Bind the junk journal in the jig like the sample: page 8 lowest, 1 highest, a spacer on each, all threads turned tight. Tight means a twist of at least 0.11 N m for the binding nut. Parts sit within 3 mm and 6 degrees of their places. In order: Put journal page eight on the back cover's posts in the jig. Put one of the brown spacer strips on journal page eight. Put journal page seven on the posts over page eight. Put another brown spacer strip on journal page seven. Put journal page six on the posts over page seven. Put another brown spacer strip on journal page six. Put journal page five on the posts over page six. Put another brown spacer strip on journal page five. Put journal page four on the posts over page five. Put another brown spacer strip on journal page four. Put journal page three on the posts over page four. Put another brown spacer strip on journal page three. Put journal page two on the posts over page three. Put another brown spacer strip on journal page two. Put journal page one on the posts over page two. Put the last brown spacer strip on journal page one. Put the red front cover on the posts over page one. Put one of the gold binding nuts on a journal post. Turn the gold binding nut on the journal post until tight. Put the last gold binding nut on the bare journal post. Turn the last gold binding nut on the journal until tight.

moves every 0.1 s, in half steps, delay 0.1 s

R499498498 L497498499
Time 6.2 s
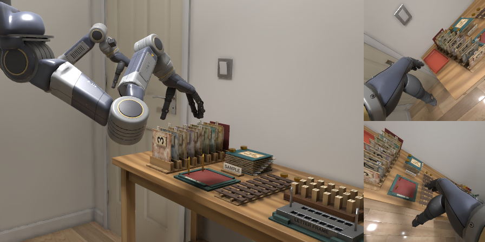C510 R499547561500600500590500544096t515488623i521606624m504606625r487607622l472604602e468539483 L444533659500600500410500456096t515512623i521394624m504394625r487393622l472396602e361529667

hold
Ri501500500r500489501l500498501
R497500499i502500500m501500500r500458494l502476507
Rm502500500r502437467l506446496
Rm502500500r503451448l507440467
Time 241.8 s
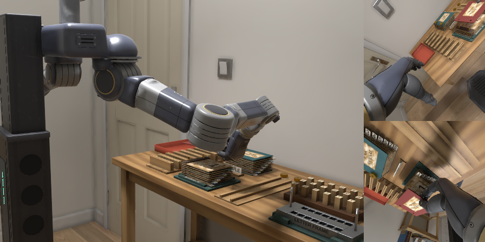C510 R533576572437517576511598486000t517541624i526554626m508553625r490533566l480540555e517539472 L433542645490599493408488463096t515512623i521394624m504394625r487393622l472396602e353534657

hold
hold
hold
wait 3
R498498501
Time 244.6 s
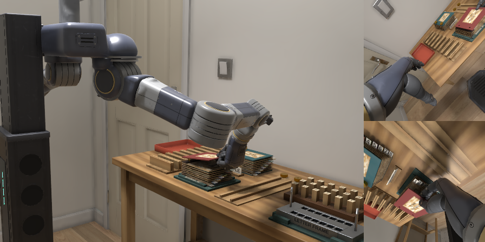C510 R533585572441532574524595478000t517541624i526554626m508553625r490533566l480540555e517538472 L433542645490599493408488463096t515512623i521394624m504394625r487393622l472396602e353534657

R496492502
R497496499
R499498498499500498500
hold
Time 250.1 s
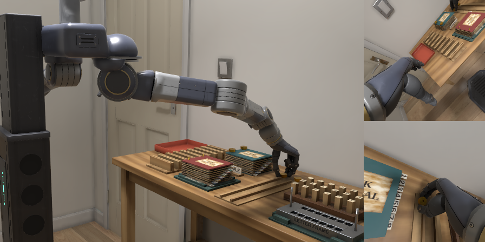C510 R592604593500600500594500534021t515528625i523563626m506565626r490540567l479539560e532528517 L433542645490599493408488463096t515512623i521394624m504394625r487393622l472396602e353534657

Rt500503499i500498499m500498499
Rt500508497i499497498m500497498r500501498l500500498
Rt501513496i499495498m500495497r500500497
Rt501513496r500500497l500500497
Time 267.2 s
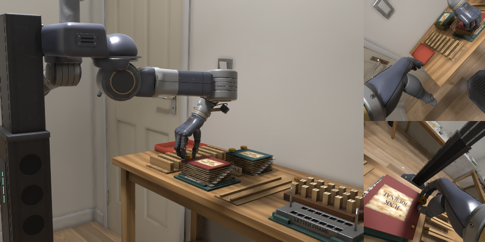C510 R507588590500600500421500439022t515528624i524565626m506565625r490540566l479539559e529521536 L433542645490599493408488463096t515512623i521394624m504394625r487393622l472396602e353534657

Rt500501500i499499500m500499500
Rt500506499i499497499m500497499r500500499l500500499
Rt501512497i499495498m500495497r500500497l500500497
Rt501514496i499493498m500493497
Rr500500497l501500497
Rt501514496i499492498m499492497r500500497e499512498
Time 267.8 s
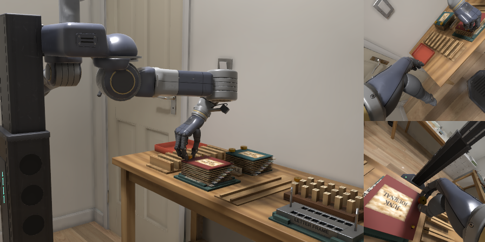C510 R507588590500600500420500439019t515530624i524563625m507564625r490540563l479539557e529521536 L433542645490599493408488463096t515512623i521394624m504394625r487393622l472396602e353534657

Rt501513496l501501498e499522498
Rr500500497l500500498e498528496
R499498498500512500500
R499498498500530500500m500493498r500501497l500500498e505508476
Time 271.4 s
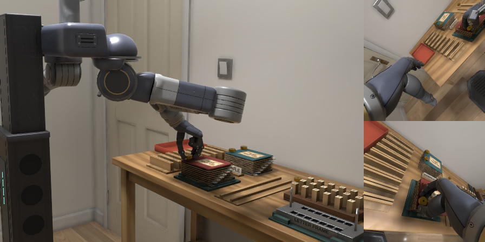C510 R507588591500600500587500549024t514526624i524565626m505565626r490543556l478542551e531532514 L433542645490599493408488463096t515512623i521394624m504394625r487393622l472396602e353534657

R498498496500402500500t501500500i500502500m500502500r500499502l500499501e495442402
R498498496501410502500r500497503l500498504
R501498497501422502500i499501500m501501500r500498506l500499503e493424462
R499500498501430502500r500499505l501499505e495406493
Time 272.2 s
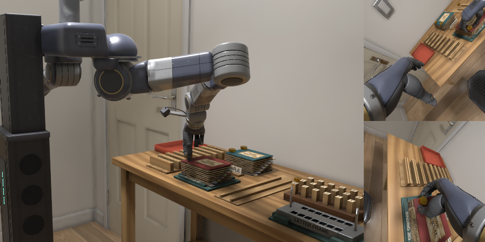C510 R507588590500600499491501600028t515525624i524568626m506568625r490540563l479539558e530504496 L433542645490599493408488463096t515512623i521394624m504394625r487393622l472396602e353534657

R499500498500446500500r500500502
R497498497501434502500e506578500
R497498499501424502500
R497498499500412500500e509548553
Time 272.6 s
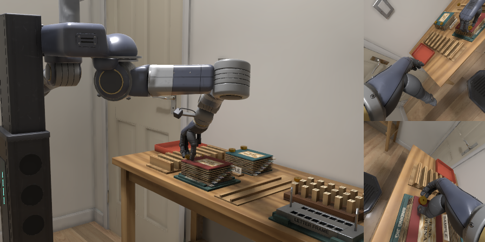C510 R508588590500600500451500587028t515525624i524568626m506568625r490540566l478539559e530516495 L433542645490599493408488463096t515512623i521394624m504394625r487393622l472396602e353535657

R497500499499400498500
R497500499502394499500e507518599
R499500498500392500500
R499498498499392498500e494496609
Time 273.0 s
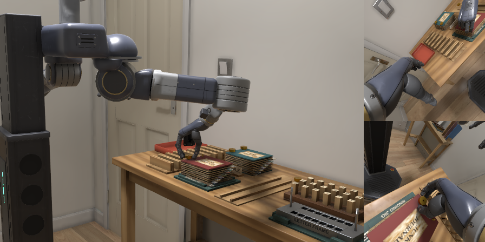C510 R507588590500600500405500532028t515525624i524568626m506568625r490540566l478539559e532524510 L433542645490599493408488463096t515512623i521394624m504394625r487393622l472396602e353534657

R499500498499394498500
R501500497499408498500e484488589
R499500498499426498500
R500498496499454498500
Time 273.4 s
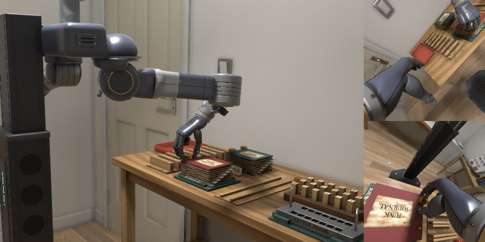C510 R507588591500600500413500451028t515525624i524568626m506568625r490540566l478539559e529523535 L433542645490599493408488463096t515512623i521394624m504394625r487393622l472396602e353534657

hold
hold
R501500497
Rt500502500i500497500m500498500
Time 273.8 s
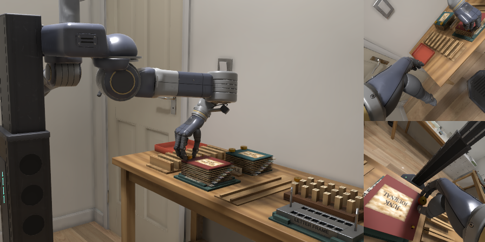C510 R507588590500600500421500439028t515525624i524568626m506568625r490540566l478539559e529522536 L433542645490599493408488463096t515512623i521394624m504394625r487393622l472396602e353534657

Rt500505500i500494500m500495500
Ri500494500m500495500
Rt500505500i500493500m500494500
Rt500503499i500497499m500498499
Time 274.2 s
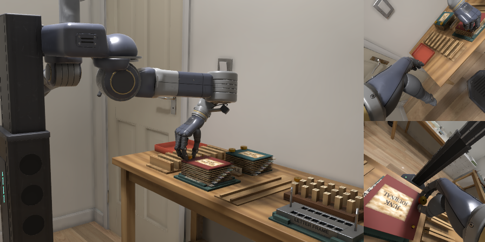C510 R507588590500600499420500440022t515528625i524564626m506565626r490540566l478539559e529522536 L433542645490599493408488463096t515512623i521394624m504394625r487393622l472396602e353534657

Rt501509498i499495498m500496498r500500498l501500498
Rt501515496i499493497m499494497r500500497
Rt501515496r500500497l501500497
Rt501515496i499491498m500492497r500500497e499516498
Rm500492497r500500497l501500498e498534494
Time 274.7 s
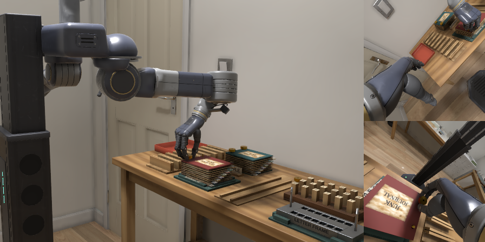C510 R507588590500600500420500440019t515530624i524563626m506564625r490540563l479539557e529524536 L433542645490599493408488463096t515512623i521394624m504394625r487393622l472396602e353535657

R499498498501510502500r500500497l500500498
R499500498500528500500i498492497r500500497l500500498e505506481
R499500498502558499500
R499500498502590499500r500501498l500501498e515514418
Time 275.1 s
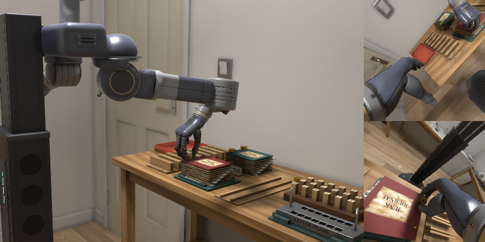C510 R507588590500600499415500448018t515529624i525562626m506563625r490540560l479539554e529527534 L433542645490599493408488463096t515512623i521394624m504394625r487393622l472396602e353535657

R499500498500608500500
R499500498500614500500
R499500498502616499500r500501498l500501498
R499500498502616499500e488506390
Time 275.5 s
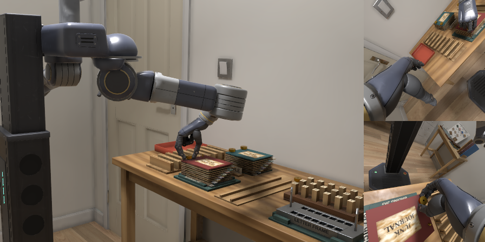C510 R507588590500600499402501522018t515529624i524562625m506563625r490541558l479540553e531531513 L433542645490599493408488463096t515512623i521394624m504394625r487393622l472396602e353535657

R500498500501606502500
R500498500501588502500r499502499l500501500e491478437
R500498500502578499500
R500500500500572500500e501450476
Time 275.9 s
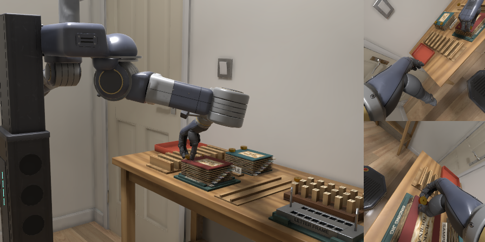C510 R507588590500600500446500584018t515529624i524562625m506563625r490542556l478541551e529530493 L433542645490599493408488463096t515512623i521394624m504394625r487393622l472396602e353535657

R499500498500568500500e504444494
R498500496500564500500
R498500496501562502500
R499500498501568502500t503515496
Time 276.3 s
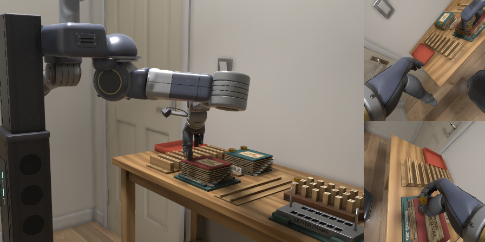C510 R507588590500600500501500600018t514529624i524562625m506564625r490543556l478542551e529522490 L433542645490599493408488463096t515512623i521394624m504394625r487393622l472396602e354534657

R499500498500580500500
R499498498500588500500
R500498500500600500500e504562587
R500500500499608498500
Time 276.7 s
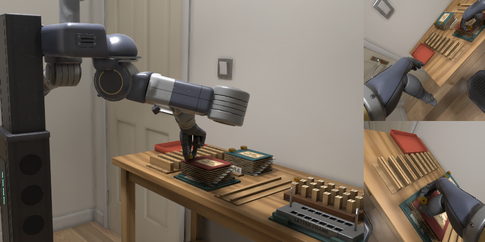C510 R507588590499600500551500586018t515529624i524562625m506563625r490543556l478542551e529532496 L433542645490599493408488463096t515512623i521394624m504394625r487393622l472396602e354534657

R500498500499594498500e493546612
R499498498497572499500
R498498496497542499500
hold
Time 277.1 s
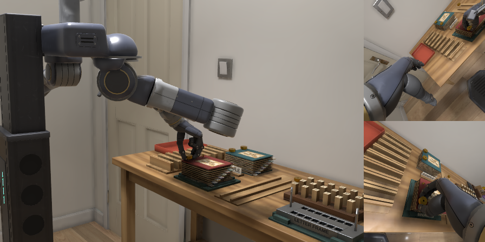C510 R507588591500600501594500535018t515529624i524562625m506563625r490543556l478542551e528542517 L433542645490599493408488463096t515512623i521394624m504394625r487393622l472396602e354534657

hold
hold
hold
R499498498500498500500t502509498i499496499m500496499
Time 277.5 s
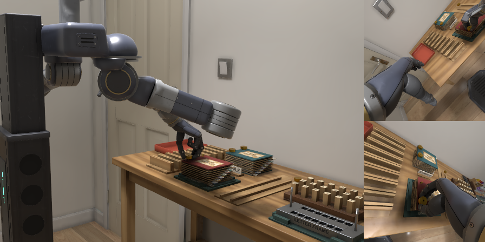C510 R507588590500600500596500529018t515529624i524562625m506563625r490543556l478542551e527543520 L433542645490599493408488463096t515512623i521394624m504394625r487393622l472396602e353534657

R499498498500494500500t500501500i500499500m500499500
R499498498500486500500t500499500i500501500m500501500
R499498498500474500500t500498500i500503500m500503500e509484470
R499500498500452500500t500497500i500504500m500504500
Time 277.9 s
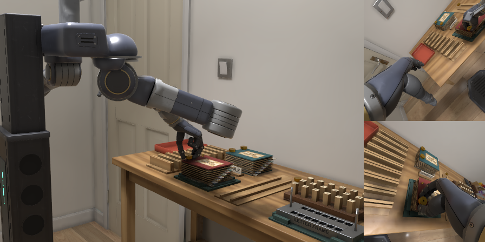C510 R507588591500600500593500537022t515527625i524563626m506565626r490543556l478542551e528543518 L433542645490599493408488463096t515512623i521394624m504394625r487393622l472396602e353534657

R500500496500430500500t500497500e509464418
R500500496501412502500
R498500496501402502500i500502500r500498504l501498502e499440400
R498498496500408500500t500501499m500500499l500499503
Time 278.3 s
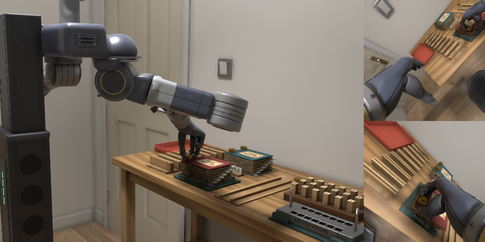C510 R507588590500600499551501586029t515524625i524567626m506568626r490543557l478542552e529531497 L433542645490599493408488463096t515512623i521394624m504394625r487393622l472396602e353535657

R499498498500418500500l501498505e501420456
R499498498503426501500t500501500r500499505e503414481
R500498500503434501500l500500503
R502498499501440502500r500499505l500500502
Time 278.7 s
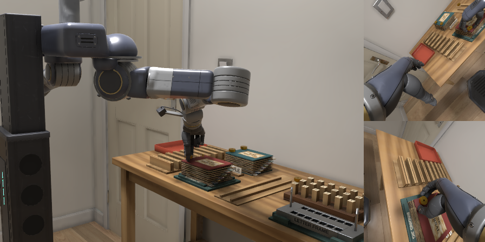C510 R507588590501600499502501600028t515525624i524568626m506568625r490541562l479540556e530518492 L433542645490599493408488463096t515512623i521394624m504394625r487393622l472396602e354534657

R502498499501442502500r500500502l500500502
R500498500502436499500r500500502e502538506
R497500499502426499500
R497498499501420502500l501500501e506552534
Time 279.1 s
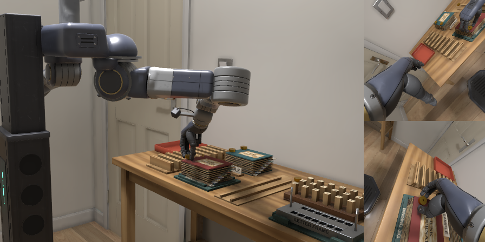C510 R508588590501600500456501590028t515525625i524568626m506568625r490540565l478540558e530518493 L433542645490599493408488463096t515512623i521394624m504394625r487393622l472396602e353535657

R497498499501410502500
R497500499500400500500l501499501e510526585
R497500499499394498500e508506601
R499500498499392498500
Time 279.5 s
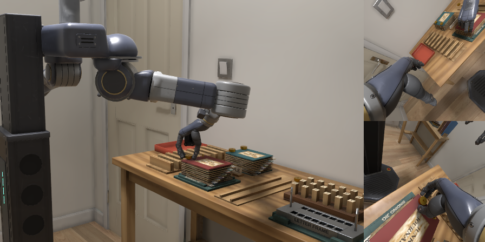C510 R507588590500600500408500539028t515525625i524568626m506568625r490540566l479539560e531527505 L433542645490599493408488463096t515512623i521394624m504394625r487393622l472396602e354534657

R499500498500392500500e495488606
R499500498500394500500
R499498498499410498500
R499498498499430498500e485484563
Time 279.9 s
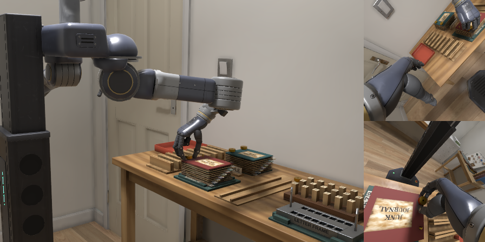C510 R507588591499600500411499455028t515525625i524568626m506568625r490540566l479539560e530526532 L433542645490599493408488463096t515512623i521394624m504394625r487393622l472396602e353534657

R500500496499458498500
hold
hold
hold
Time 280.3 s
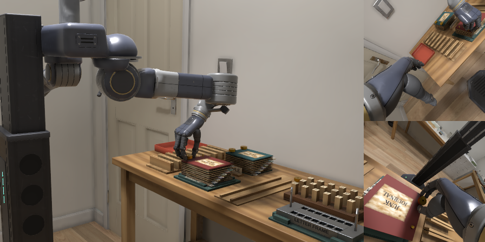C510 R507588590500600500421500439028t515525625i524568626m506568625r490540566l479539560e529524536 L433542645490599493408488463096t515512623i521394624m504394625r487393622l472396602e353535657

hold
hold
hold
R501500497
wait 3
Rt500506500i499493500m500495500
hold
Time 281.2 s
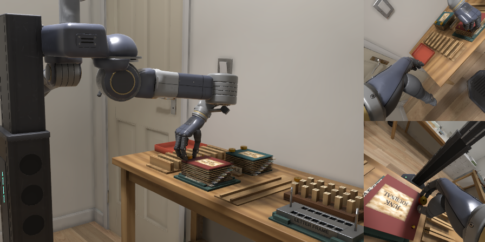C510 R507588590500600500420500439027t515526625i524568626m506568625r490540566l479539560e529524536 L433542645490599493408488463096t515512623i521394624m504394625r487393622l472396602e353535657

Rt500506499i500493499m500495500
Rt500502499i500497499m500499500
Rt501507498i499495498m500498499r500500499l500500499
Rt501513497i499493498m500496498r500500497l500500498
Rt502516495i499491497m500494497l501500497
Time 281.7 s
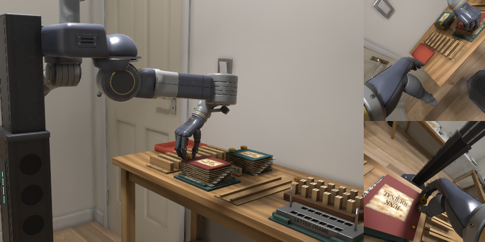C510 R507588590500600500420500439020t515529624i524564626m506564625r490540566l479539559e529524536 L433542645490599493408488463096t515512623i521394624m504394625r487393622l472396602e353535657

Rr500500497
R498498496502506499500t502515496i498490497r500500497l501501497
R498498496502524499500r500500497
R498498496500550500500r500500497l500500498
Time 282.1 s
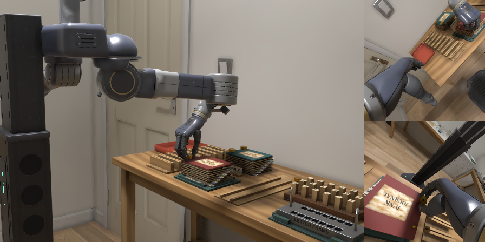C510 R507588590500600500418501443019t514530624i524563626m507563625r490540562l479539555e529524535 L433542645490599493408488463096t515512623i521394624m504394625r487393622l472396602e353535657

R498498496501584502500i498491498r500501497l500500498e515514427
R499498498501608502500e514512401
R498498496500614500500r500501498l500501498e509508392
R498498496500616500500
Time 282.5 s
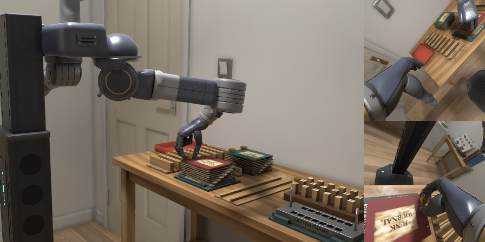C510 R507588590500600500400500507019t514530624i524563626m507563624r490541558l479540553e532527520 L433542645490599493408488463096t515512623i521394624m504394625r487393622l472396602e353535657

R499500498502616499500e493494390
R499498498502608499500t504515496r500501499l500501499e490472411
R499498498503590501500
R499498498501574502500e496442469
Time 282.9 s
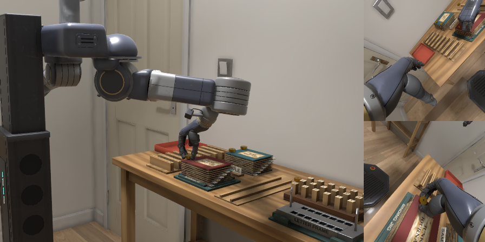C510 R507588590500600500438500578019t514530624i524563626m507563624r490541557l478541552e531524498 L433542645490599493408488463096t515512623i521394624m504394625r487393622l472396602e353535657

R500500500500568500500t504515496r499501499
R500500500500560500500e499420507
R499498498502550499500e496418526
R499498498500544500500
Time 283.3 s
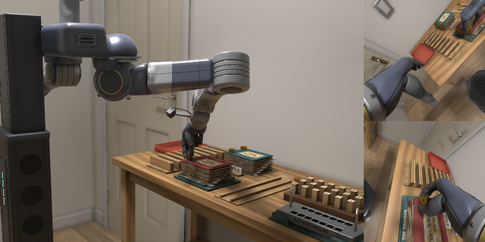C510 R508588590500600500482500598019t515530624i524563626m507563624r490542556l478541551e530510494 L433542645490599493408488463096t515512623i521394624m504394625r487393622l472396602e354535657

R497500499500542500500
R497500499500544500500e504520505
R497500499501556502500
R499500498500574500500
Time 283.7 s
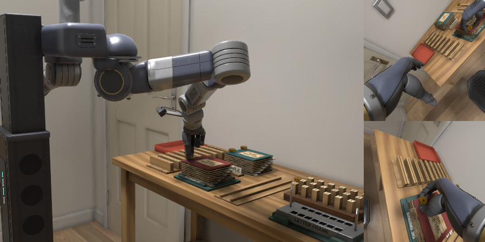C510 R507589590500600500515500599019t514530624i524563626m507563624r490542556l478541551e530504497 L433542645490599493408488463096t515512623i521394624m504394625r487393622l472396602e354535657

R500498500500586500500e512582538 Le503500501
R500498500500600500500e510572580
R500498500500608500500e505564609
R500498500499594498500
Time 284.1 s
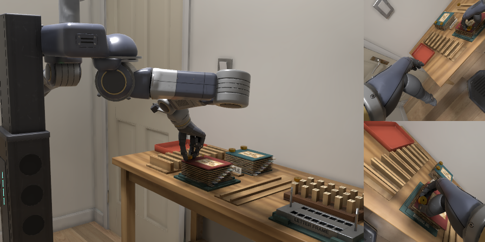C510 R507588590499600501574500567019t514530624i524563626m507563624r490542556l478541551e532521505 L433542645490599493408488463096t515512623i521394624m504394625r487393622l472396602e354535657

R499498498499572498500
R498498496497542499500e493518551
hold
hold
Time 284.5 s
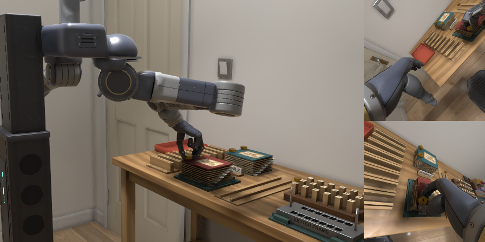C510 R507588590500600500596500529019t514530624i524563626m507563624r490542556l478541551e531529522 L433542645490599493408488463096t515512623i521394624m504394625r487393622l472396602e354535658

hold
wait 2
Rt505515496i498490497m499495499r500501499
hold
hold
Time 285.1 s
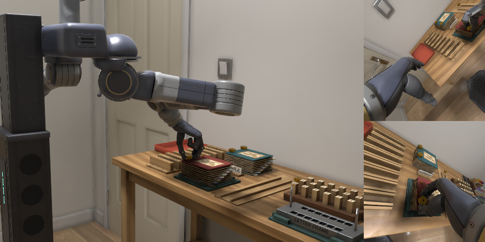C510 R507588590500600500596500529019t515530625i524563626m506563625r490543556l478541551e531529522 L433542645490599493408488463096t515512623i521394624m504394625r487393622l472396602e354535657

Rt502509498i499494498m500498499
R499496498500496500500t499501500i500499500m501500500
R499496498502486499500t499499500i500501500m500502500
R498498496502472499500t499498500i500502500m500503500
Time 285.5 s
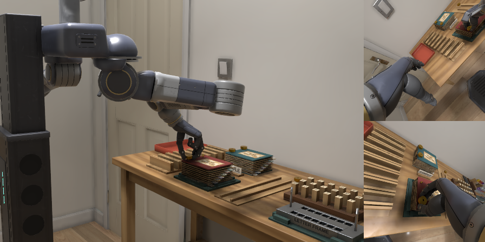C510 R507588590500600500595500532021t515528625i524565626m506564625r490543556l478541551e531528521 L433542645490599493408488463096t515512623i521394624m504394625r487393622l472396602e354535658

R498498496500452500500t500497500i500503500m500504500e507476445
R499500498500430500500t500496500i500503500m500504500
R499500498500412500500m500502500e501448404
R498500496500402500500t500499499i500502499r500500503l500500503
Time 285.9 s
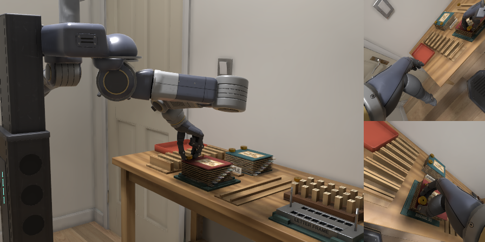C510 R507588590500600500579500562027t515525625i524568626m506568625r490543556l478541551e532524511 L433542645490599493408488463096t515512623i521394624m504394625r487393622l472396602e354535657

R498500496501408502500i500501499r500499504l500499503
R499500498501418502500t500501500i500500499r500498507l501498506e489418468
R499498498501428502500r500499504e487394505
R502496499501442502500r500500503l501499504e489422515
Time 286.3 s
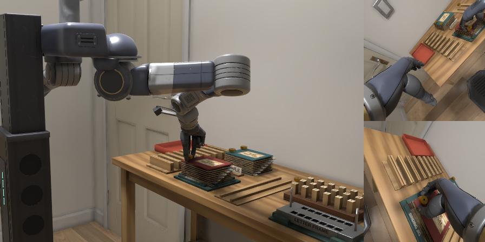C510 R507589590500600499521501598029t515525624i524569625m506569625r490542560l478540555e530509497 L433542644490599493408488463096t515512623i521394624m504394625r487393622l472396602e354535657

R503496501502454499500r500500502
R502498499502458499500
R499500498502458499500r500499501l500500501
R499500498500456500500r500499501
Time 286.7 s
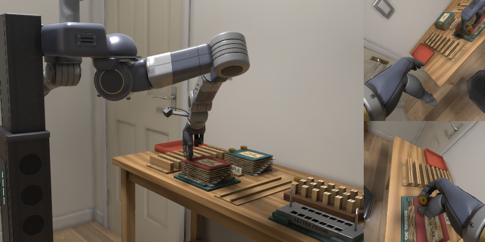C510 R508588590500600500483500598029t515525625i524569625m506568625r490541564l479539559e529500498 L433542645490599493408488463096t515512623i521394624m504394625r487393622l472396602e354535657

R499500498500440500500r500499501
R497498499500424500500r500500501e507582512
R497498499500414500500r500500501
R497500499500402500500e510542570
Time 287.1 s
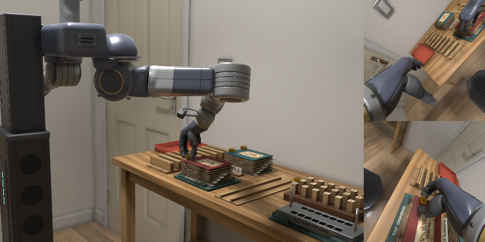C510 R508588590500600500435500576029t515525625i524569625m506568625r490540565l479539559e531521499 L433542645490599493408488463096t515512623i521394624m504394625r487393622l472396602e354535657

R497500499500394500500
R499500498500392500500e504506607
R498500496499394498500
R499498498501394497500e490490604
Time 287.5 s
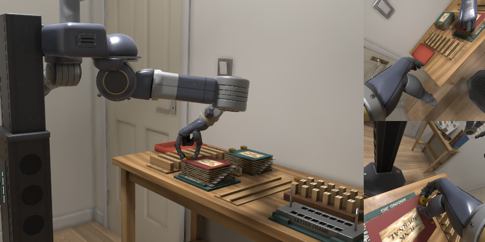C510 R507588590499600500402499517029t515525625i524569625m506568625r490540566l479539559e532524514 L433542645490599493408488463096t515512623i521394624m504394625r487393622l472396602e354535657

R499498498499402498500
R501498497499420498500e484488574
R501500497499446498500
R500500496499476498500
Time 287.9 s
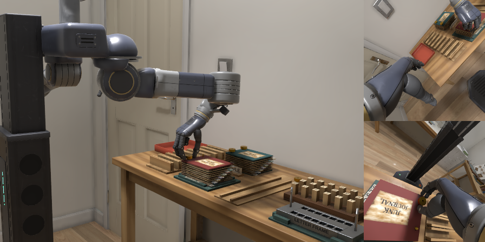C510 R507588590499600500417500444029t515525625i524569625m506568625r490540566l479539559e529522535 L433542645490599493408488463096t515512623i521394624m504394625r487393622l472396602e354535657

hold
hold
hold
hold
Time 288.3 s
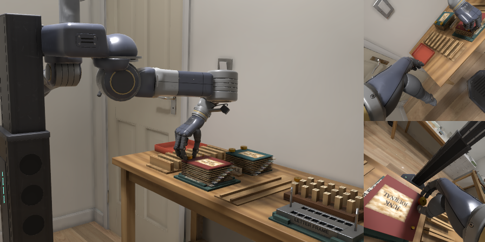C510 R507588590500600500420500439029t515525625i524569625m506568625r490540566l479539559e529522536 L433542645490599493408488463096t515512623i521394624m504394625r487393622l472396602e354535657

hold
R499500498
hold
R499500498
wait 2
Rt500506500i500496500m500495500
hold
Rt500503500i500496500m500495500
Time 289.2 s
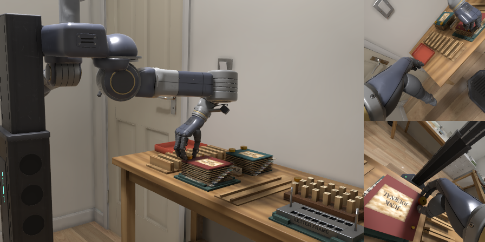C510 R507588590500600500420500440026t515526625i524568625m506567625r490540566l479539559e529522536 L433542645490599493408488463096t515512623i521394624m504394625r487393622l472396602e354535657

Rt500500499i500496500m500495500
Ri500496500m501500500
Ri500495500
Rt500503500i500499500m500498499
